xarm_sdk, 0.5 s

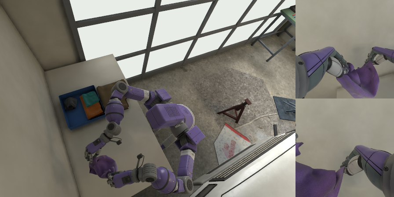R 679 -64 417, 54 37 -76, 84 -20 50, 0, tips 13 41 124, 22 49 125, 4 48 125, -13 47 122. L 620 75 481, 26 -43 -86, -95 6 -32, 0, tips 17 -44 122, 22 -58 125, 4 -56 124, -13 -53 122. Base. Camera 618 144 1469, -38 -30 -87, -79 59 15
right.set_servo_cartesian([678.8, -64.2, 417.2, 146.5, -24.9, 92.1])
right.set_gripper_position(0)
right.move_thumb(13.4, 41.2, 124.3)
right.move_index(21.8, 48.8, 125.2)
right.move_middle(4.0, 47.9, 125.1)
right.move_ring(-12.7, 47.0, 121.8)
left.set_servo_cartesian([620.1, 75.0, 480.8, -159.6, -23.1, -102.1])
left.set_gripper_position(0)
left.move_thumb(17.2, -44.0, 122.2)
left.move_index(22.1, -57.5, 125.3)
left.move_middle(4.3, -56.3, 123.7)
left.move_ring(-12.7, -52.9, 121.9)
base.move(0.0, 0.0, 0.0)

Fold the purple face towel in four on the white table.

right.set_servo_cartesian([648.2, -96.1, 432.6, 151.1, -8.0, 88.1])
right.set_gripper_position(4)
right.move_thumb(18.0, 67.8, 111.8)
right.move_index(18.5, 32.1, 117.3)
right.move_middle(4.7, 41.0, 120.8)
right.move_ring(-12.7, 46.7, 121.4)
left.set_servo_cartesian([617.1, 77.9, 445.0, -162.8, -31.6, -103.1])
left.set_gripper_position(1)
left.move_thumb(18.0, -62.7, 113.2)
left.move_index(20.4, -44.3, 119.6)
left.move_middle(4.5, -52.3, 121.9)
left.move_ring(-12.7, -52.8, 121.8)
